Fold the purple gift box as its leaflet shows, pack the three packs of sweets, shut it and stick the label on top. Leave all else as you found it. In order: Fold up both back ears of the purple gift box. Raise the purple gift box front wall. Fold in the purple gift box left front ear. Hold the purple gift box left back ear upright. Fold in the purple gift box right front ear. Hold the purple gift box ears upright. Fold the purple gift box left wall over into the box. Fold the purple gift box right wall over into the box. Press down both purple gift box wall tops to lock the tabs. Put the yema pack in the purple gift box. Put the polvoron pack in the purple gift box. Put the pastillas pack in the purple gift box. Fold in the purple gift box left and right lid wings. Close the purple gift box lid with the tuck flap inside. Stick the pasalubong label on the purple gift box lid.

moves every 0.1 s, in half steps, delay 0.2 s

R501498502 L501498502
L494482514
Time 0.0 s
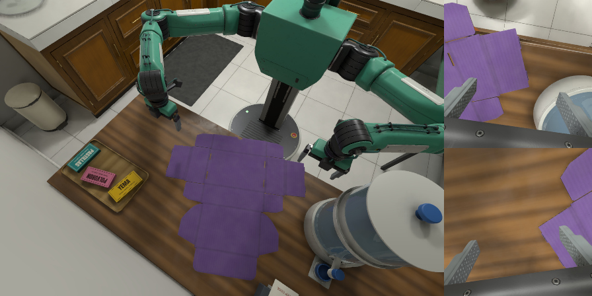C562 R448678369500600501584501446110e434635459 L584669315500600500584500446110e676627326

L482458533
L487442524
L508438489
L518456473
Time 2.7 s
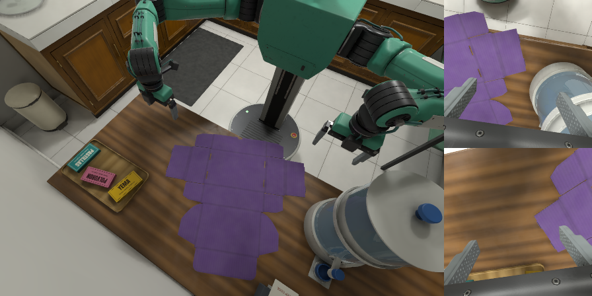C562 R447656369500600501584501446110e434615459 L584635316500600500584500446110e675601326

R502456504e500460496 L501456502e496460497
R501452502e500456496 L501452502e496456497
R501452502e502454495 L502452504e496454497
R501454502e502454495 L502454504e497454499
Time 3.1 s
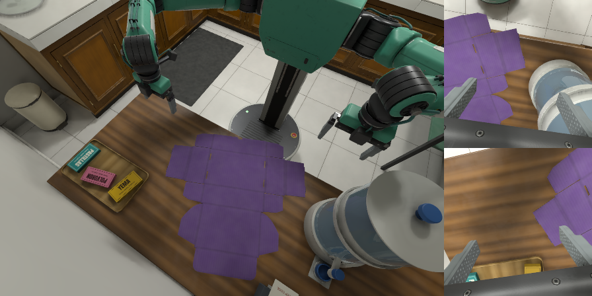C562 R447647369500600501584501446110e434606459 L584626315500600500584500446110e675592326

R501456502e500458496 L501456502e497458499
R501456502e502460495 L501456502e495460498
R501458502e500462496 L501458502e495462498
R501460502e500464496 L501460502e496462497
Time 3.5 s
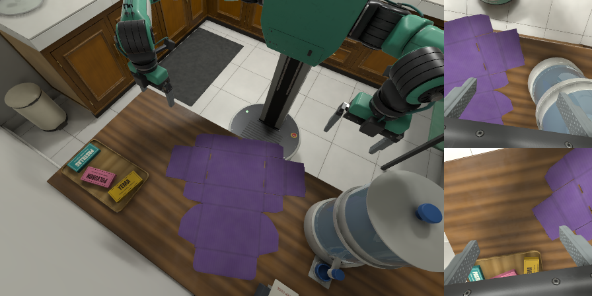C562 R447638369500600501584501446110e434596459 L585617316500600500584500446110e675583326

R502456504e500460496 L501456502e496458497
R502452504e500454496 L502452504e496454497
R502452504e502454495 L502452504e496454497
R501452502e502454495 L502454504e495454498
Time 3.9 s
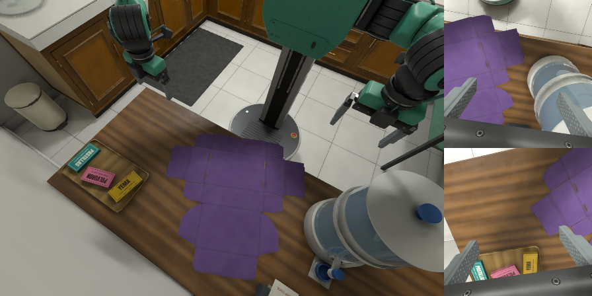C562 R448629369500600501584501446110e434588459 L585608316500600500584500446110e675574326

R501458502e502458495 L501458502e495456498
R501466502e500462496 L501464502e496460497
R501476502e500472496 L501474502e496470497
R501486502 L501486502
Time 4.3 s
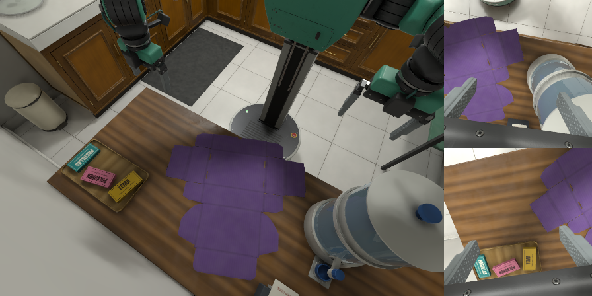C562 R448621369500600501584501446110e434579459 L585599316500600500584500446110e675565326

hold
hold
hold
hold
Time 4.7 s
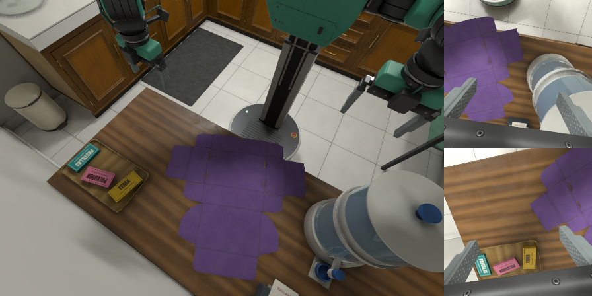C562 R447619369500600501584501446110e434577460 L585598315500600500584500446110e675564326

hold
B501496505
B503487516
B507474533
B511462548
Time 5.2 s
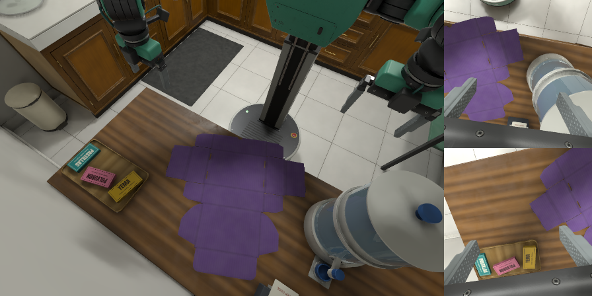C562 R448619368500600501585501447110e432577457 L585598316500600500585500447110e676564328

B514453560
B516447567
B517444572
B517444572
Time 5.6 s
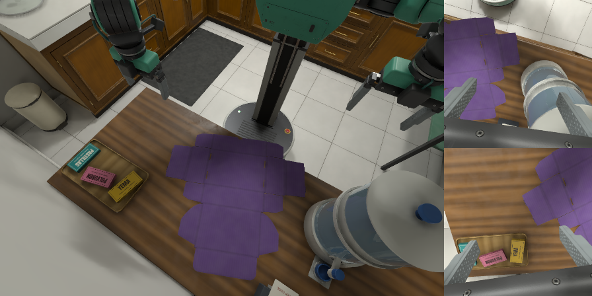C562 R446619352500600501591501459110e417577436 L590598321500600500591500460110e678563348

B515448567
B513456557
L502498504 B510466544
B506478528
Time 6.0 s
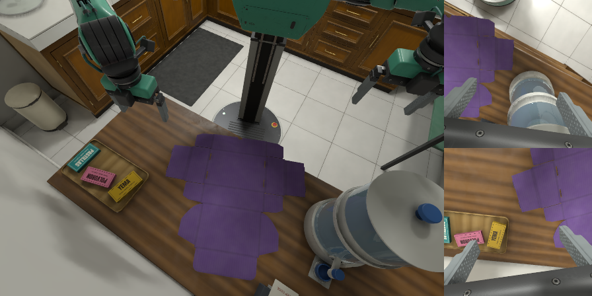C562 R449619331500600501598501478110e404577408 L596598328500600500598500478110e677564372

hold
hold
hold
hold
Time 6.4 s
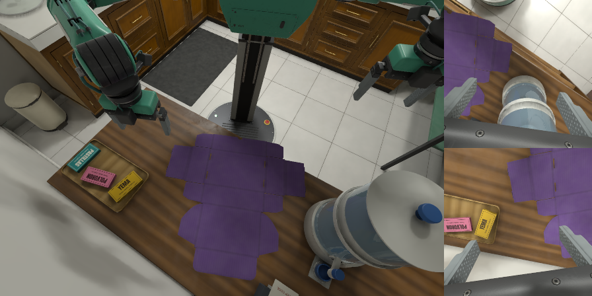C562 R450620323500600501599501485110e402577401 L597598331501600500599499485110e676564378

hold
hold
hold
hold
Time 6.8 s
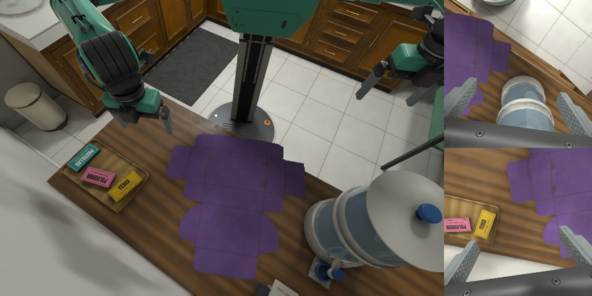C562 R451619324499600501599501485110e402577401 L598598331500600500599500485110e676564378

hold
hold
R503502501500500500496 L496504502500500500496
R513526500 L481536489
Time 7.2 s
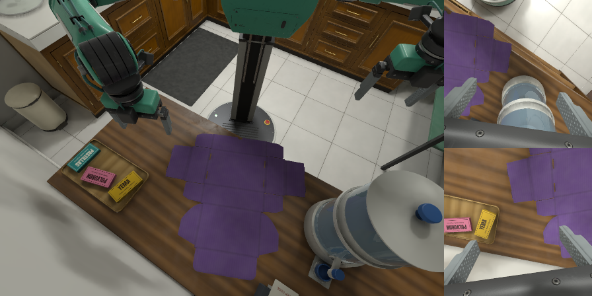C562 R451619324499600501599501485110e402577401 L598598331500600500599500485110e676564378

R528552498499502498495 L465572477501498502492
R535568494 L457592470
R539566493498502496496 L455592471499498503496
R538566495498502496500 L456592472499498503500e465530464
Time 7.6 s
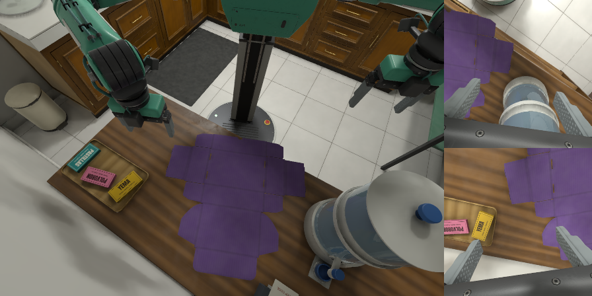C562 R455626323500600501599500484102e403581399 L593608328500600501599500486101e672568373

R537564498498504496495 L457590474499496503496e466532465
R536566496 L456590472499496503500e460534464
R535566494499502498496 L456592472500498504496e459538464
R535568494500502496500 L457592470500498504500e454540464
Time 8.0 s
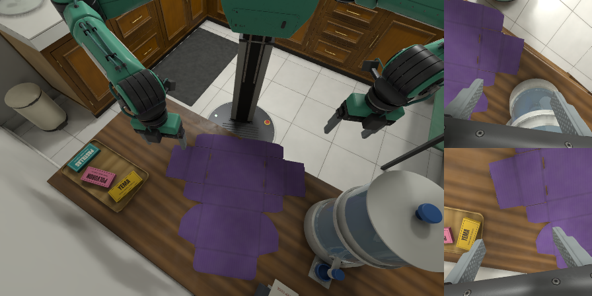C562 R463641321502600500598498482093e406587396 L584627322498600501599502488093e665574366

R538564495498502496496e524532480 L455592471499498503495e455542466
R538566495498502496500e525530479 L456592472499498503500e451544468
R538564495499502498496 L456590472497498504496e450542471
R536566496499504498500 L458590472497498504500
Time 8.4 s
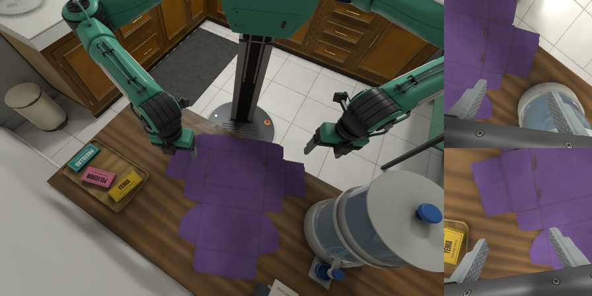C562 R470655320504600500598496481085e411594392 L574647315496600502599504489084e656583359

R539566497498502496495 L455590471499498503496
R535566494498502496500 L455592471499496503500
R533560495 L458586472
R521538499499502498500 L473554482499498503500
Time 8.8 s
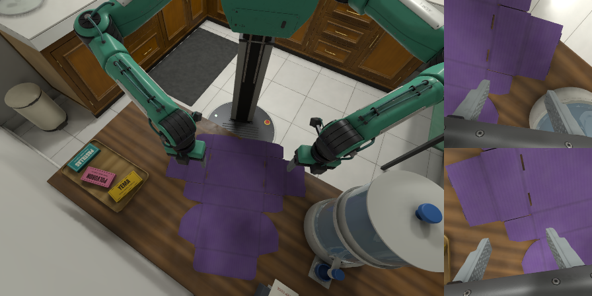C562 R478669318506600499598494479076e416601389 L565666309495600502599506491076e646593354

hold
L501496502
hold
hold
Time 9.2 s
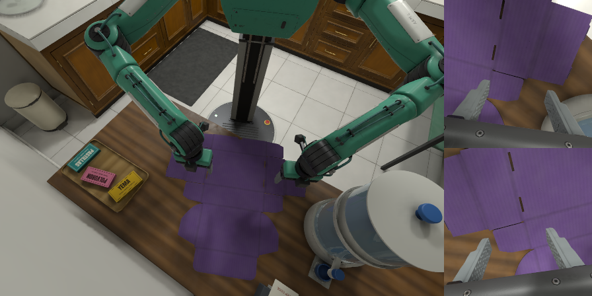C562 R482676317507600499597493478076e418604388 L561676305493600502599507492076e641597353

hold
L500498500
hold
hold
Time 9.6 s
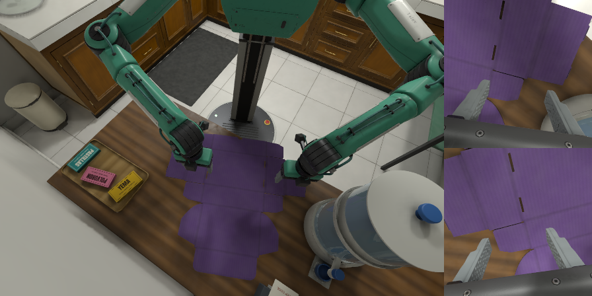C562 R481676317507600499597493478076e418604388 L561676305493600501599507492076e641597353

R483532484 L490530478e466516490
R468566462499500498497 L481564456499502503497e441536484
R459586451 L474582446
R462580454 L476580450
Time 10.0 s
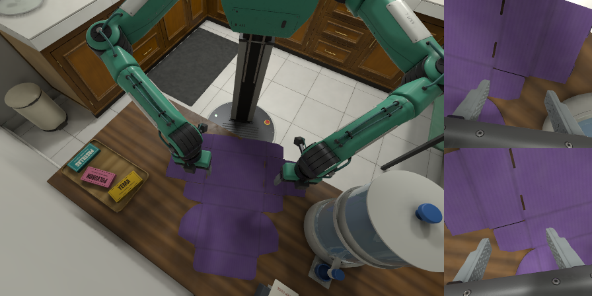C562 R478682314508600499597492478075e420607387 L559682301493600502599508492073e636600352

R473570471e534532488 L484568468
R484560485e531526490 L492558484498500501500
R496544495 L498542496
R500532500 L499534503
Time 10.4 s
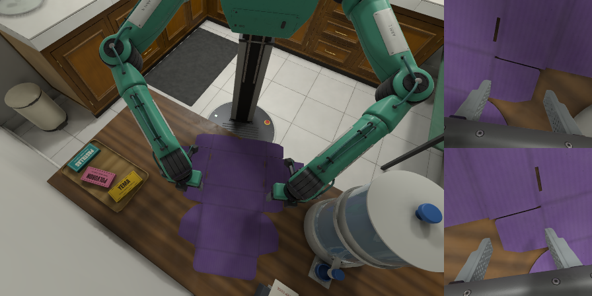C562 R472698306508600499597492478073e426614385 L555697292492600502599508491073e625609351

R501524502 L503524501
R501520502 L501520502
R501516502 L498510501
L498508501
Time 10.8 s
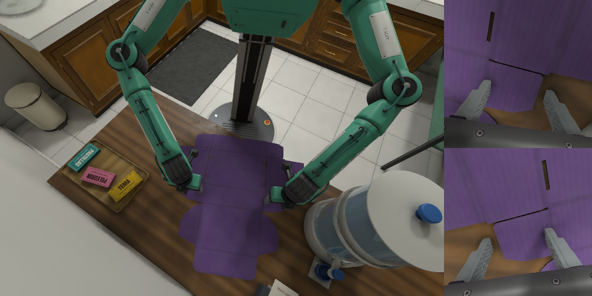C562 R472702306507600499597492478073e428616385 L555702293492600501599508491073e623612351

hold
hold
R501506502 L498504501
R501500502 L498498501
